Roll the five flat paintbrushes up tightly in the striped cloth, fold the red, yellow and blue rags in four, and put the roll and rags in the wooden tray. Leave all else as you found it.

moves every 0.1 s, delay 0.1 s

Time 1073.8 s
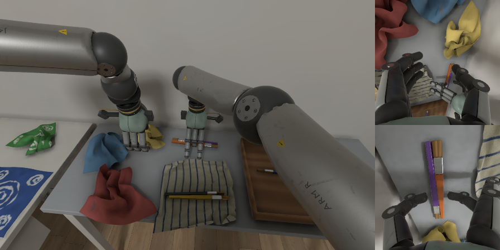C541 R509633381500600494488494401037t500472629i523597634m500526630r477599633e535548312 L466605358502596526508474596060t500540645i523462647m500462647r477462647e405513303

R502509498i500504497e502504502
R501505497e501502501
Re500501499
Ri500504496
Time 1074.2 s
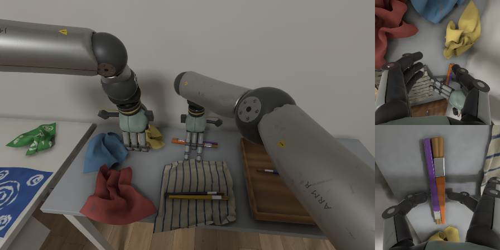C541 R509637381500600494487494401037t500472629i523599633m500526630r477599633e536548312 L466605358502596526508474596060t500540645i523462647m500462647r477462647e404513303

hold
Ri500504497
Ri500502498
R501500498i500503497
R501501498
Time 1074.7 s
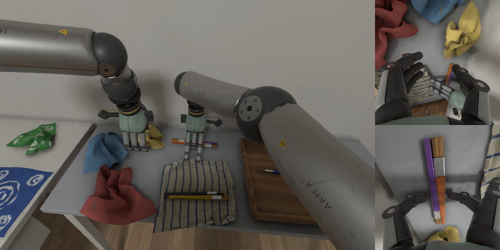C541 R509637381500600495487495401037t500472629i523601631m500526630r477599633e536548312 L466605358502596526508474596060t500540645i523462647m500462647r477462647e405513303

hold
R502501498
hold
R502500497
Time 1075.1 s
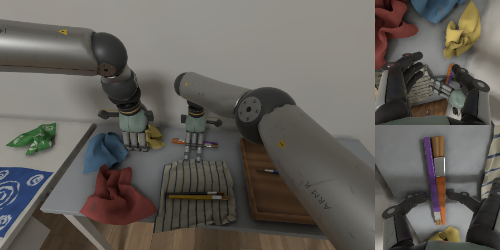C541 R509638381500600495487495401037t500472629i523602629m500526630r477599633e536549312 L466605358502596526508474596060t500540645i523462647m500462647r477462647e405513303

R501501497
hold
hold
R501500497t500501500m500499500
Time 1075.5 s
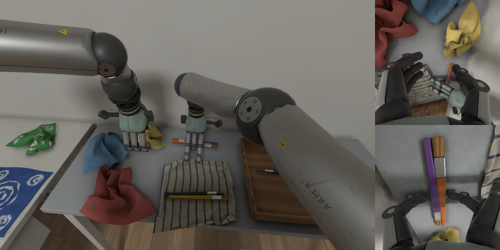C541 R509638381500600495487495401036t500472629i523602629m500526630r477599633e536549312 L466605358502596526508474596060t500540645i523462647m500462647r477462647e405513303

Rt500505500m500495500
Rt500508500m500492500
Rt500511500m500489500
Rt500502500m500499500r500504497
Rt500500499i500497502m500497498r500502498
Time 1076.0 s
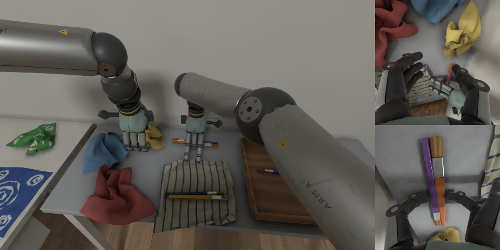C541 R509638381500600495487495401024t500479629i523602629m500520631r477599632e537549312 L466605358502596526508474596060t500540645i523462647m500462647r477462647e405513303

Rt500501498i500494505m500494497r500498501
Rt500501499i500494505r500494505
Rt500502499i500494505r500494505
Ri500494505r500494505
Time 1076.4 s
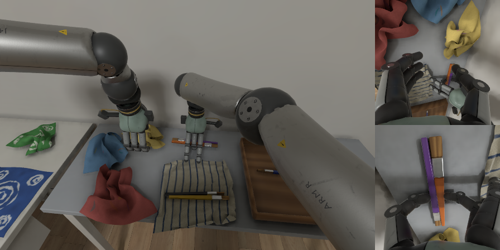C541 R509638381500600495487495401024t500478628i523597634m500519630r477597634e537549312 L466605358502596526508474596060t500540645i523462647m500462647r477462647e405513303

Ri500493505r500494504
Ri500493504m500494498r500496503
Ri500493504
Rt500503499i500493504r500496503
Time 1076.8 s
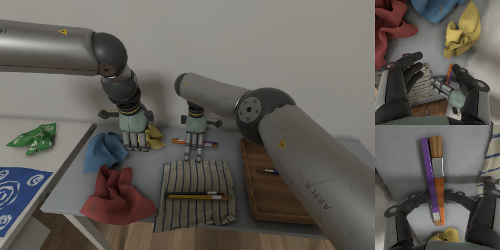C541 R509638381500600494487494401023t500478628i523591638m500519630r477593637e536549312 L466605358502596526508474596060t500540645i523462647m500462647r477462647e405513303

Ri500493504r500498501
hold
hold
hold
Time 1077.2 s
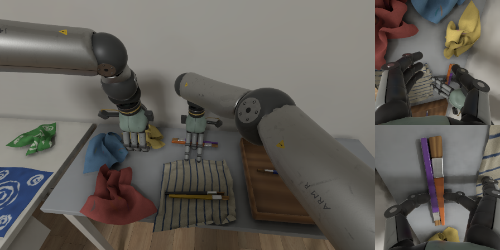C541 R509638381500600494487494401023t500478628i523589639m500518630r477590639e536549312 L466605358502596526508474596060t500540645i523462647m500462647r477462647e405513303

Ri500495503
R501500500i500495503
hold
Ri500495503
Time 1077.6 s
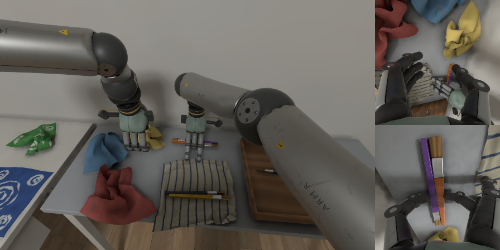C541 R509637381500600493487493401023t500478629i523587640m500519630r477589640e536549312 L466605358502596526508474596060t500540645i523462647m500462647r477462647e405513303

Ri500495503
hold
R501500499
Ri500495503
hold
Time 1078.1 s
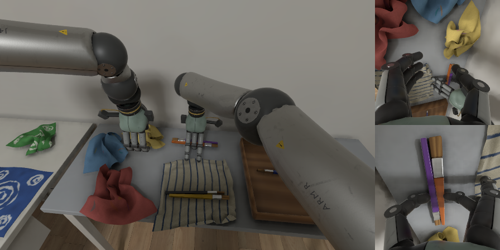C541 R509637381500600493487493401023t500478629i523587640m500519630r477589640e536549312 L466605358502596526508474596060t500540645i523462647m500462647r477462647e405513303

hold
hold
R501500500
hold
hold
hold
hold
hold
R501500499
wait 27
R501497499
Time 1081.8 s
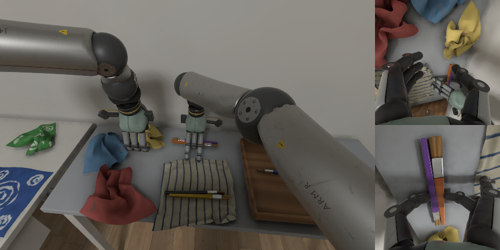C541 R509637381500600494487494401023t500478629i523586641m500519630r477588641e536548312 L466605358502596526508474596060t500540645i523462647m500462647r477462647e405513303

R501495499
R502493499
R501490498
R501488498
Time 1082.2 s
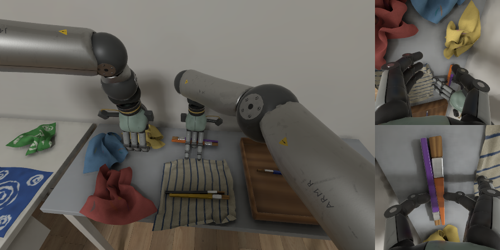C541 R509635381500600494487494401023t500478629i523583643m500519630r477586642e537547312 L466605358502596526508474596060t500540645i523462647m500462647r477462647e405513303

R501488498
R502487498
R502487498
R502491498
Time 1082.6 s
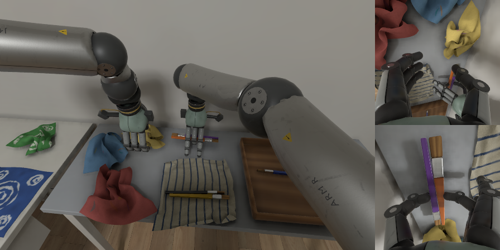C541 R509630381500600495487495401023t500478629i523583643m500519630r477586642e537544312 L466605358502596526508474596060t500540645i523462647m500462647r477462647e405513303

R501497497
hold
hold
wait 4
R502499495
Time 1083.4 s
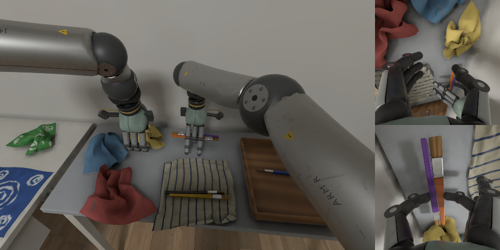C541 R509629381500600495487495401023t500478629i523583643m500519630r477586642e537542312 L466605358502596526508474596060t500540645i523462647m500462647r477462647e405513303

R502498491
R502498484499499501500
R502498477
R502497473499498500500
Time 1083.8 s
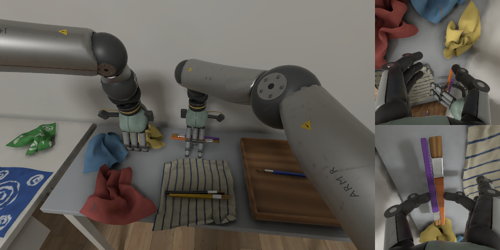C541 R509629377499600494488494401023t500478629i523583643m500519630r477586642e541539312 L466605358502596526508474596060t500540645i523462647m500462647r477462647e405513303

R502496470499497500500
R502498469498497501500
R502498469498498501500
R502500470498498500500
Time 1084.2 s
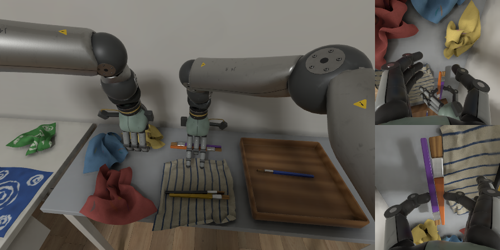C541 R510628365499600492492492401023t500478629i523583643m500519630r477586642e555532313 L466605358502596526508474596060t500540645i523462647m500462647r477462647e404513303

R502501470499497500500
R502502470499496500500
R501502471499496500500
R501503470498496500500
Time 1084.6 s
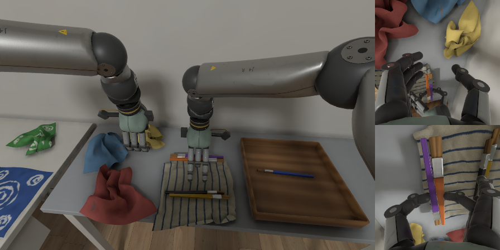C541 R510629352500600491496491400023t500478629i523583643m500519630r477586642e564529313 L466605358502596526508474596060t500540645i523462647m500462647r477462647e404513303

R501503470498496500500
R502504470499496500500
R501503471499496501500
R502503474499497500500
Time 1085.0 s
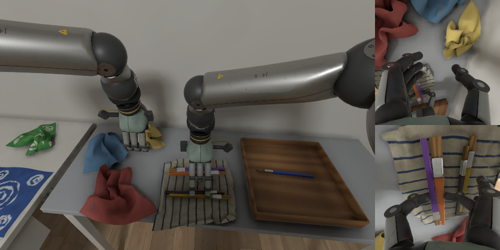C541 R511631339500599489502489401023t500478629i523583643m500519630r477586642e570529312 L466605358502596526508474596060t500540645i523462647m500462647r477462647e404513303

R502503477499497500500
R501502483
R500500490
R500499495
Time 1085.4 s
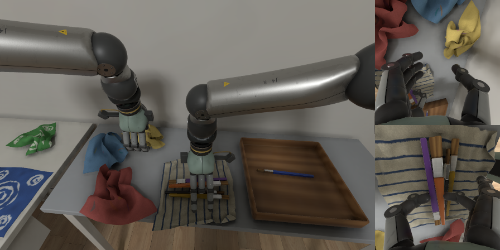C541 R511632331500599488506488401024t500478629i523583643m500519630r477586642e574529312 L466605358502596526508474596060t500540645i523462647m500462647r477462647e404513303

hold
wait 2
R501500499
R501500500
hold
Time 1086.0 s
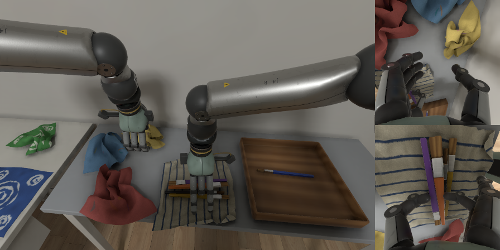C541 R511632330501599488506488401024t500478629i523583643m500519630r477586642e574530312 L466605358502596526508474596060t500540645i523462647m500462647r477462647e404513303

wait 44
R500500499
hold
R501501499500501500500
R501501500
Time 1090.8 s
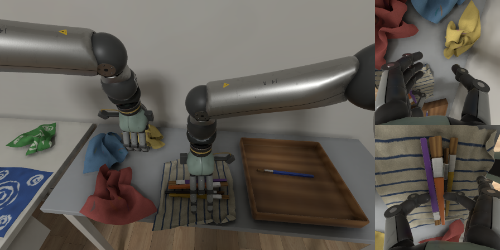C541 R511632331501599488505488401023t500478629i523583643m500519630r477586642e574530312 L466605358502596526508474596060t500540645i523462647m500462647r477462647e404513303

R501502500500502500500
R500502499
R500501499500501500500
R501500499500501500500
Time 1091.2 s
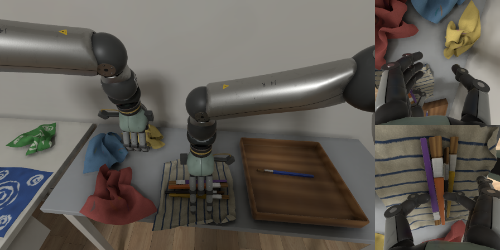C541 R511633331500599488503488401024t500478629i523583643m500519630r477586642e574531312 L466605358502596526508474596060t500540645i523462647m500462647r477462647e404513303

hold
hold
hold
hold
hold
R500499499
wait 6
Rt500502499m500497499r500503498
Rt500501500m500499500r500501500
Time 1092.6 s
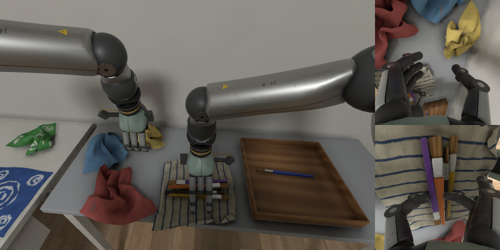C541 R511634331500599488502488401024t500478629i523583643m500519630r477586642e574531313 L466605358502596526508474596060t500540645i523462647m500462647r477462647e404513303

Rt500499500m500501500
hold
Rt500497500i500507496m500504500r500506496
Rt500494500i500513492m500507500r500510493
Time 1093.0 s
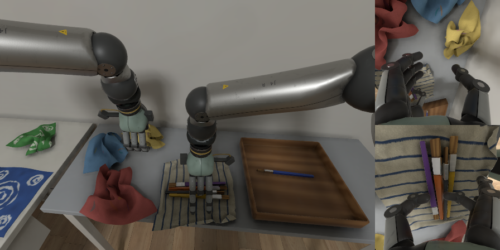C541 R511634331500599488502488401024t500477629i523583643m500519630r477587642e574531313 L466605358502596526508474596060t500540645i523462647m500462647r477462647e404513303

Rt500496500i500513491
Rt500497500i500512491r500506495
Ri500508493r500505496
Ri500506495
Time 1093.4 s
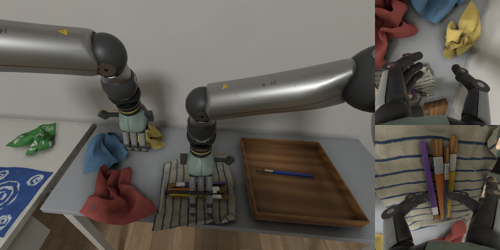C541 R511634331500599488502488401035t500473629i523596634m500525630r477596635e574531313 L466605358502596526508474596060t500540645i523462647m500462647r477462647e404513303

hold
Rr500504496
Rr500504496
hold
R501498499r500502498
R501496499
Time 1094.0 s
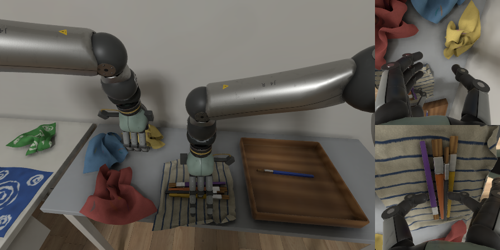C541 R511634331500599488502488401037t500472629i523602629m500526630r477598633e574531313 L466605358502596526508474596060t500540645i523462647m500462647r477462647e404513303

R500493499
R500489499r500505495
R501486499
R501483499
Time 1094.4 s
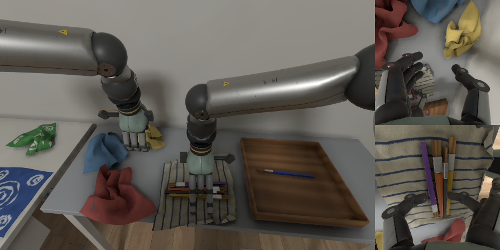C541 R511631331500599488502488401037t500472629i523602629m500526630r477597634e574529312 L466605358502596526508474596060t500540645i523462647m500462647r477462647e404513303

R500484499
hold
R501497499
hold
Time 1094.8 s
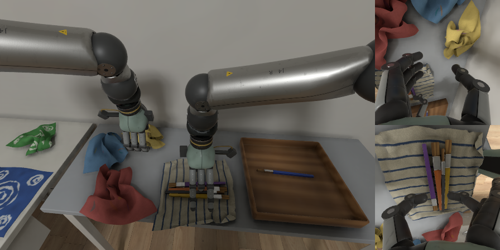C541 R511625331500599488502488401037t500472629i523602629m500526630r477598633e575526311 L466605358502596526508474596060t500540645i523462647m500462647r477462647e404513303

hold
R504498499t500503500m500497500
R510496500501501500500t500505500m500495500
R519492501501502500500
R528488502502503500500t500504500m500495500
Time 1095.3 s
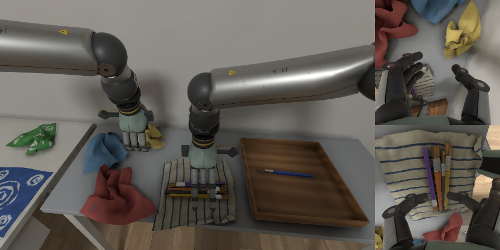C541 R513625331500599488502488401032t500474629i523602629m500524630r477598633e577526310 L466605358502596526508474596060t500540645i523462647m500462647r477462647e404513303

R535485503502504500500e529488488
R539484504503504500500t500503500
R541485504503504500500t500499500
R541487504503504500500t500501499i500497503m500495498r500502498
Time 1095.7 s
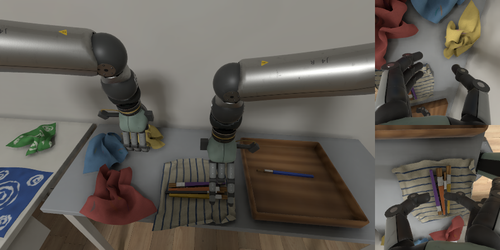C541 R527619334500600492497492400024t500478629i523602629m500519630r477598633e589521305 L466605358502596526508474596060t500540645i523462647m500462647r477462647e404514303

R542490504t500501500i500501500m500500501r500505496
R542494504t500501500i500501500m500499500
R543498505500501500500t500501500m500502501r500504496e524499485
R543501506t500501500r500503497
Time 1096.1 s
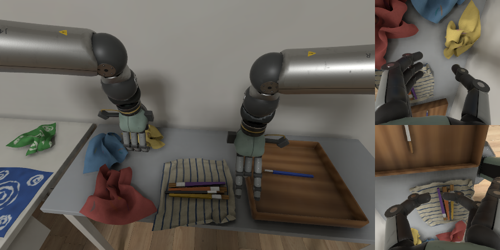C541 R544615336499600494493494400022t500478629i523602629m500517630r477600632e603520298 L466605358502596526508474596060t500540645i523462647m500462647r477462647e404514303

R543502505r500503497
R542502506
R542503506
R541504505
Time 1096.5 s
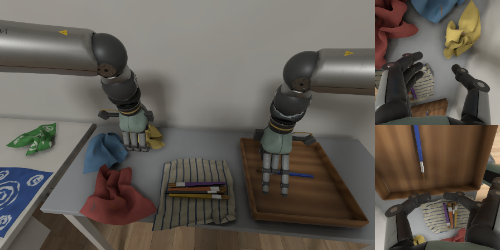C541 R563616340499600494492494400022t500479629i523602629m500518630r477600632e614521292 L466605358502596526508474596060t500540645i523462647m500462647r477462647e404514303

R538503505r500504496e512503490
R532502504e508501492
R522501503
R513500501
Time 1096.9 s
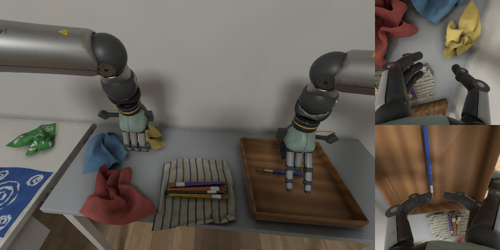C541 R580617342499600494492494400022t500479629i523602629m500518631r477600631e620522286 L466605358502596526508474596060t500540645i523462647m500462647r477462647e404513303

R506499500
hold
hold
hold
hold
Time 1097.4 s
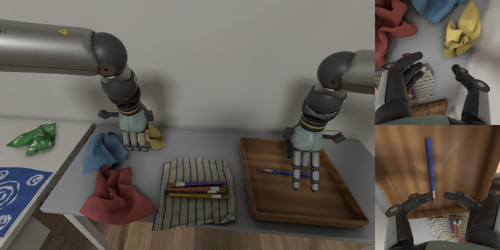C541 R584617343499600495492495400022t500479629i523602629m500518631r477600631e621523285 L466604358502596526508474596060t500540645i523462647m500462647r477462647e404513303

R499500499
R498500499
hold
hold
hold
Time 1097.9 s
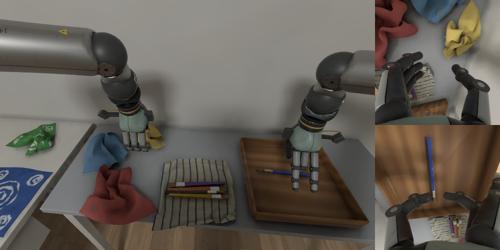C541 R583618343499600495492495400022t500479629i523602629m500518631r477600631e621523286 L466605358502596526508474596060t500540645i523462647m500462647r477462647e404513303

R500501499
R500504500
R501508501500501500500
R501512502
R501515502500501500500
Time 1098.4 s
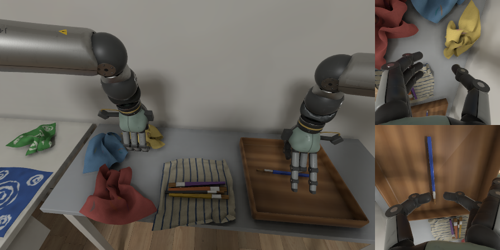C541 R583620344499600495492495401022t500479629i523602629m500518631r477600631e621524286 L466604358502596526508474596060t500540645i523462647m500462647r477462647e404513303

R501517502500502500500
R501518502
R501518501
R501517500
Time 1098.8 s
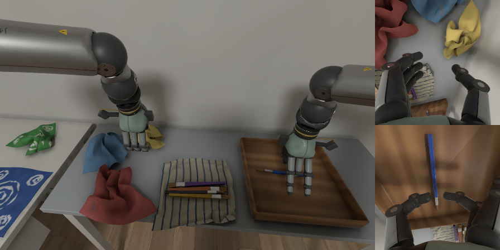C541 R584627345499600494490494401022t500479629i523602629m500518631r477600631e621528289 L466605358502596526508474596060t500540645i523462647m500462647r477462647e404513303

R500514500501501500500
R500510499
R499505499
R499502499
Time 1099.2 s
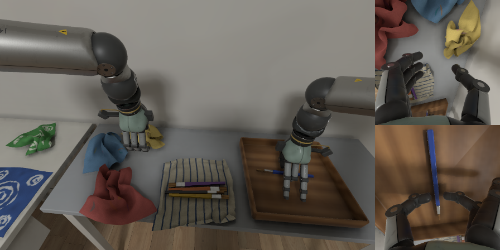C541 R584634345499600495489495401022t500479629i523602629m500518631r477600631e621531290 L466605358502596526508474596060t500540645i523462647m500462647r477462647e404513303

hold
R500499499
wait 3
Rt500499500m500502500
R499499498
